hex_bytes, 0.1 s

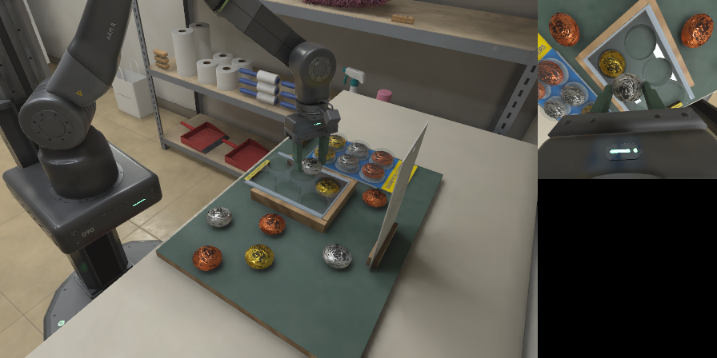R 109 482 646, 7 99 -12, -90 1 -44, 55. Base. Camera 573, 2 64 77, 100 -3 0

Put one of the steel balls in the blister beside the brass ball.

7C88118578008008008F0800800800
